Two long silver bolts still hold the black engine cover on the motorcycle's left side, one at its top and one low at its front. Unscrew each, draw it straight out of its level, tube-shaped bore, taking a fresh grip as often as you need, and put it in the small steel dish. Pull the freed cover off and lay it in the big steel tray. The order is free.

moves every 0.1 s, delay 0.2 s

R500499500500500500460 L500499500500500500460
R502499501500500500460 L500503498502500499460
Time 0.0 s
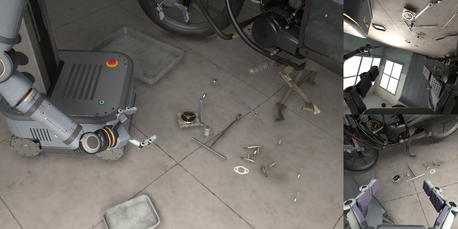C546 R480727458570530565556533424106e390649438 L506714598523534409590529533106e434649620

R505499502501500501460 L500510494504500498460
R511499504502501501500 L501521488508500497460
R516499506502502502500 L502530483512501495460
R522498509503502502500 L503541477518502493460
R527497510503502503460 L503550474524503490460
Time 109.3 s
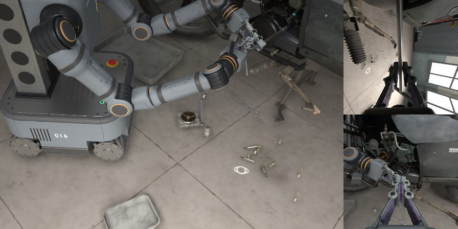C546 R568685516557500582582500443000e460714472 L582699531562541433527409470010e473708574

R500507489
R500515478
R496527472
R489532477
R481531494
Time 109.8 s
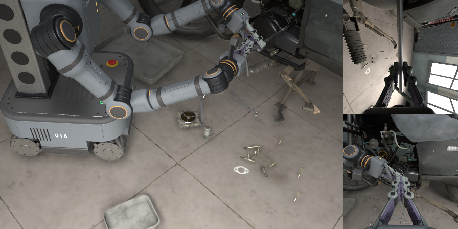C546 R568688512556500583583500444000e459714470 L582699531563541434527409470009e473708573

R476527511
R478525524
R486526529
R501526528
R514525522
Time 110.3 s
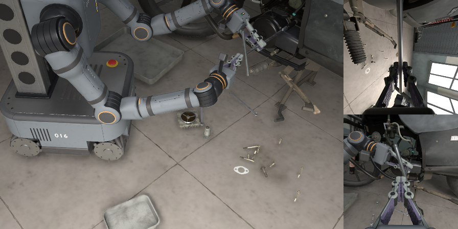C546 R560701513556500583583500444000e450719469 L582699531563541433527409470009e473708573

R523522505
R526517488
R527507475
R527496471
R525484472
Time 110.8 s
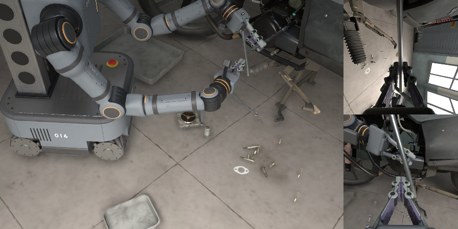C546 R567711517556500583583500444000e453718473 L582699531563541433527409470009e473708573

R522475475
R516467482
R511461488
R503458497
R496457504
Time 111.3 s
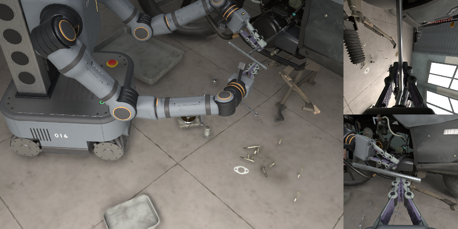C546 R577702506556500583583500444000e464710465 L583698531562540433527408471010e473708573

R488461512
R482467519
R477476524
R476486524
R482499508
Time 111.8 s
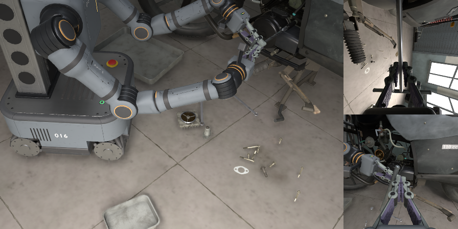C546 R573688510556500583583500444000e464711466 L582698531562540433527408470010e473708574

R491512490
R492525478
R488533479
R480532494
R476528511
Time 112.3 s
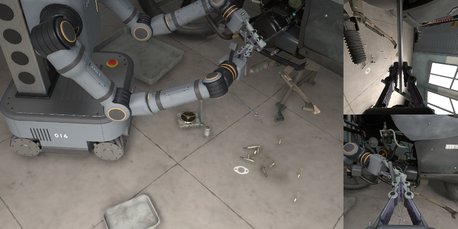C546 R567691509556500583583500444000e458715468 L582699531563541433527409470009e473708573

R479525524
R486525529
R501526527
R514525522
R524522505
